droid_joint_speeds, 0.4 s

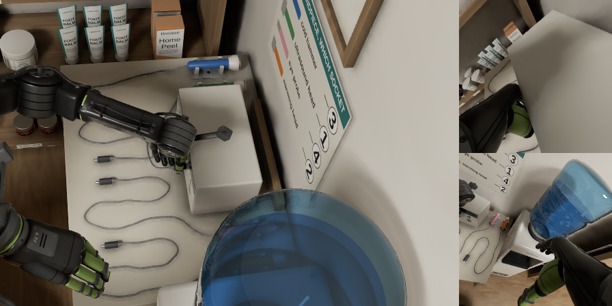R joints 109 18 -76 108 -104 103 -93, 427 3 377, 0 0 -100, 100 0 0, 96, tips 15 -12 123, 21 106 124, 4 106 125, -13 107 122, -28 104 102. L joints 60 36 -53 60 39 -103 120, 568 394 58, 10 -21 -97, 28 -93 23, 13, tips 14 -35 123, 21 -63 125, 4 -63 125, -13 -62 122, -28 -63 109. Torso joints 436. Base. Camera 598 -341 1309, 6 53 -84, 99 8 12

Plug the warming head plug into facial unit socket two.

[0.01, 0.00, 0.01, 0.02, 0.01, 0.01, 0.02, 0.00, 0.000, 0.000, 0.000, 0.000, 0.000, 0.000, 0.000, 0.000, 0.000, 0.000, 0.000, 0.000, 0.000, 0.000, 0.000, -0.10, 0.25, 0.02, 0.63, 0.06, -0.17, -0.12, 0.70, 0.000, 0.006, 0.002, 0.000, -0.002, 0.002, 0.001, -0.002, 0.000, -0.001, -0.008, 0.000, 0.001, -0.013, 0.000, 0.000, 0.001, 0.000, -0.001]
